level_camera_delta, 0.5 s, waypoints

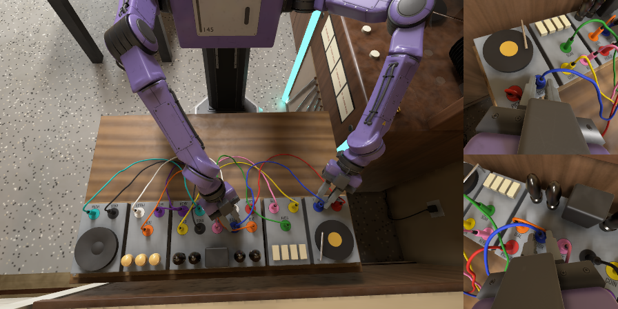R 14 727 76, 39 76 -52, -80 0 -60, 22. L 288 727 141, -38 71 -60, -84 0 54, 22. Base. Camera 802, 1 93 37, 100 -2 0

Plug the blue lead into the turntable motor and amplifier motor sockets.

R485425561500500500501 L510426564499500501501 B500500500
